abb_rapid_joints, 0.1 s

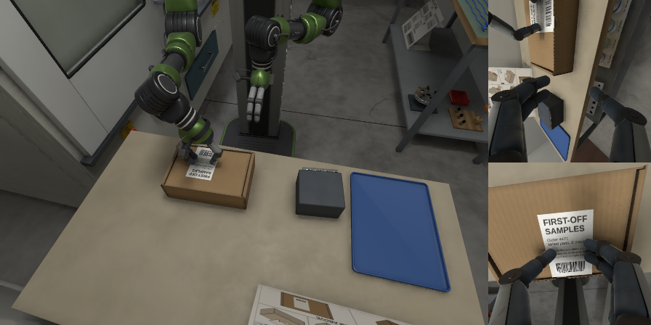R joints -9 22 79 38 -90 104, 602 -68 892, 3 -2 -100, -3 -100 2, 41, tips 0 -29 145, 12 29 147, -12 29 147. L joints -32 -12 122 -3 -105 29, 439 62 922, 71 -3 -70, -70 3 -71, 59, tips 0 39 146, 12 -37 147, -12 -37 146. Torso joints 679. Base. Camera 993 152 1472, -56 -14 -82, -18 98 -4
T_ROB_R: MoveAbsJ [-9.5,21.9,79.4,37.9,-90.4,104.5], vmax, fine, tool0;
T_ROB_R: g_MoveTo 41.0;
T_ROB_R: Set_thumb [0.0,-29.1,145.1];
T_ROB_R: Set_index [11.5,28.9,146.6];
T_ROB_R: Set_middle [-11.5,29.3,146.6];
T_ROB_L: MoveAbsJ [-31.8,-12.2,122.5,-2.6,-105.4,28.6], vmax, fine, tool0;
T_ROB_L: g_MoveTo 59.1;
T_ROB_L: Set_thumb [0.0,38.9,145.6];
T_ROB_L: Set_index [11.5,-37.4,146.7];
T_ROB_L: Set_middle [-11.5,-37.3,146.2];
Set_torso [678.5];
Set_base [0.0,0.0,0.0];

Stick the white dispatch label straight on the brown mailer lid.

T_ROB_R: MoveAbsJ [-9.5,22.0,78.0,37.6,-89.6,103.9], vmax, fine, tool0;
T_ROB_R: g_MoveTo 42.0;
T_ROB_R: Set_thumb [0.0,-30.5,145.9];
T_ROB_R: Set_index [11.5,29.3,146.7];
T_ROB_R: Set_middle [-11.5,28.9,146.5];
T_ROB_L: MoveAbsJ [-29.4,-16.1,127.2,-2.3,-106.7,26.3], vmax, fine, tool0;
T_ROB_L: g_MoveTo 59.5;
T_ROB_L: Set_thumb [0.0,39.5,145.5];
T_ROB_L: Set_index [11.5,-36.9,146.8];
T_ROB_L: Set_middle [-11.5,-36.9,146.3];
Set_base [0.0,-0.1,0.0];
